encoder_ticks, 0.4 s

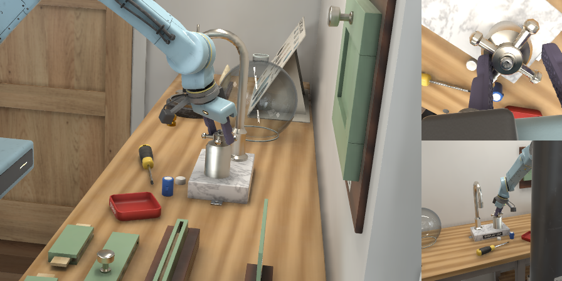R joints 17 38 21 92 -5 42 -62, 660 26 974, 27 27 -92, 71 -71 0, 46. Torso joints 509. Base. Camera 791 -1356 1415, -9 94 -32, 99 12 6
2236,2481,2288,3096,1992,2525,1347,46,509,0,0,2048

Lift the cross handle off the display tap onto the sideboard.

2237,2482,2288,3096,1991,2525,1346,20,509,0,0,2048
